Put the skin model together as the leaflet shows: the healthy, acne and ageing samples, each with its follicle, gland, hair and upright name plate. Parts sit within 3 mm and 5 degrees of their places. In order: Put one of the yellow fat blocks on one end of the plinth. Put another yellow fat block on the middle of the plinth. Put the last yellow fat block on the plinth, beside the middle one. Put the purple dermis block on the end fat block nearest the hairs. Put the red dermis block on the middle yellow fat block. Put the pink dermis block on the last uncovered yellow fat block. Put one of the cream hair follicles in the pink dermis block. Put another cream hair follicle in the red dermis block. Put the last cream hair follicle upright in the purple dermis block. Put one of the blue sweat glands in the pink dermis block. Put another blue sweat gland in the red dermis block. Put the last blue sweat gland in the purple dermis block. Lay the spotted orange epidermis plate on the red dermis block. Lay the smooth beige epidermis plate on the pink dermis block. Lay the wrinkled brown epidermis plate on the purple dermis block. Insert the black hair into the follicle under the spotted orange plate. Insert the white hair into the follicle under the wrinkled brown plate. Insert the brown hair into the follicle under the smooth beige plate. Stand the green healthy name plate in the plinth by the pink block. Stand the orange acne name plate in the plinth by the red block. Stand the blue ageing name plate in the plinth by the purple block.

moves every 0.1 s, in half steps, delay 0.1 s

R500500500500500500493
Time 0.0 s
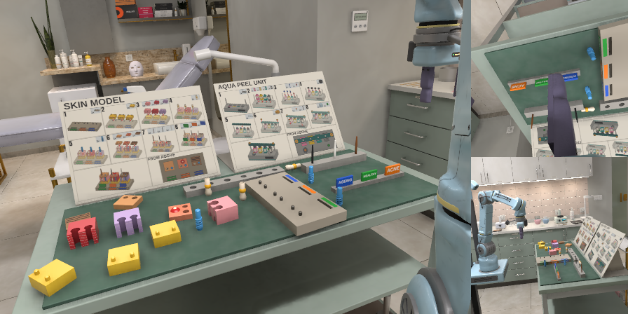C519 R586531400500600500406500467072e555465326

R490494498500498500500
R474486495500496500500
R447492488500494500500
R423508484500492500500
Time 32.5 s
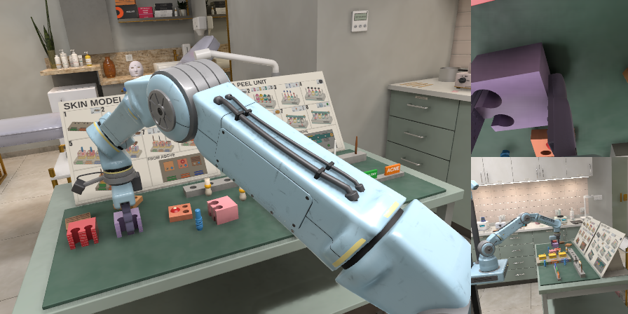C519 R430594423500600500465500594053e482517365

hold
hold
hold
R504482502500494500500
R512462503500486500500
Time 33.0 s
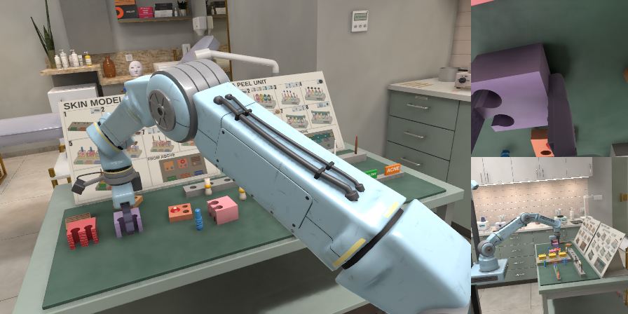C519 R430593423501600500463500593053e482516365

R539458512500470500500
R567466523500456500500
R592472532500446500500
R600478533498440500500
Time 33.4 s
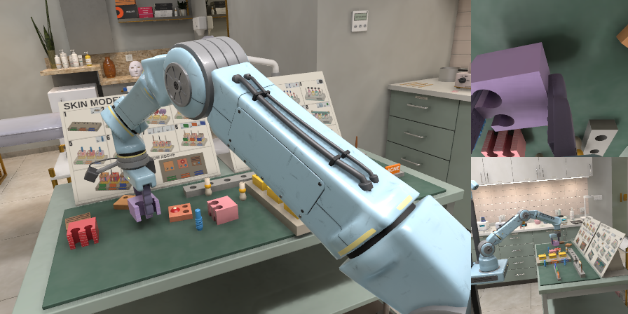C519 R443585427500600501437500578053e492507367

R604482535500438500500
R606484535500440500500
R604482533500440498500
R602484533500440498500
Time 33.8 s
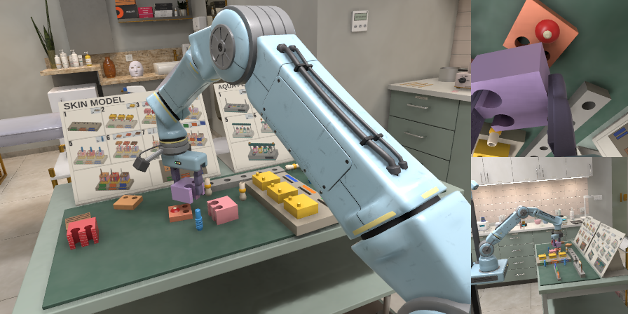C519 R466582435500600501409500542053e507499371

R606484535500438500500
R602484533500440500500
R602484533500440498500e575488516
R602484533500440498500
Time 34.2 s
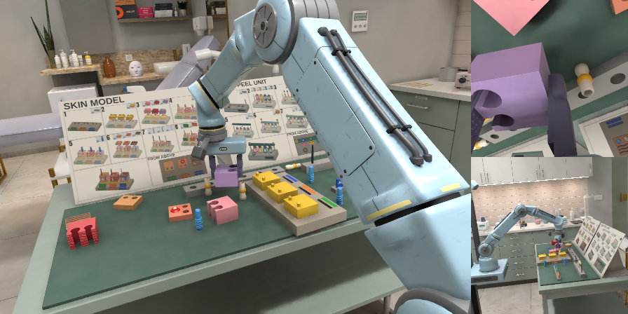C519 R488578442500600501400500497053e523495375

R596488532500446500500
R579494526500454500500
R559504519500468500500
R537514512500484500500
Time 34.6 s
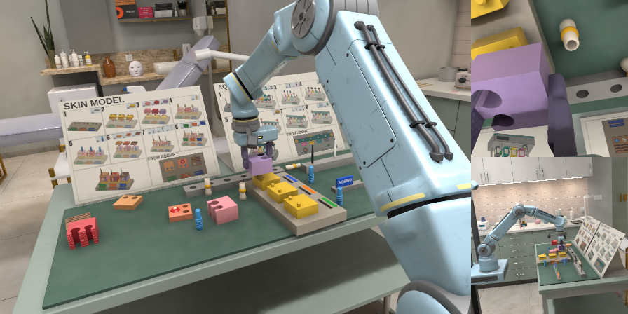C519 R506577448500600501407500464053e535495378

R516512505
hold
hold
hold
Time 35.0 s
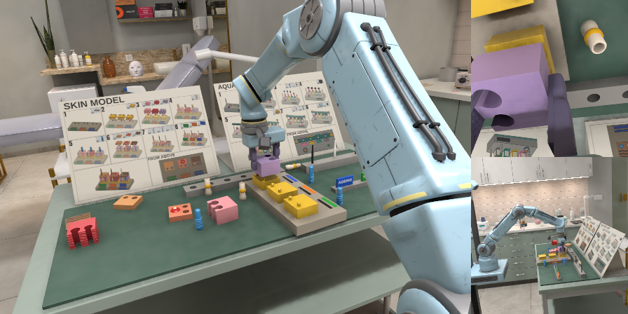C519 R508579448500600501408500461053e536495378

R500500500500498500500
R500502500
R500506500
R498508500
R498508500
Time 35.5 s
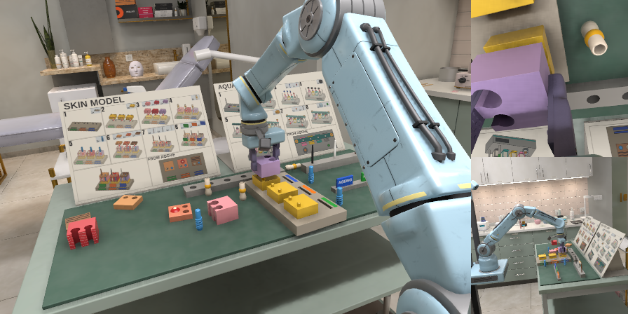C519 R508580448500600501408500461053e536496379

R500508500
R502510500
R500510500
R500508500
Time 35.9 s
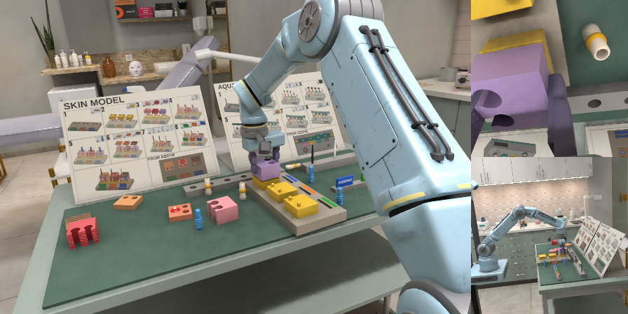C519 R508582448500600500408500461053e536496379

hold
hold
hold
R500500500500500500510
R500500500500500500507
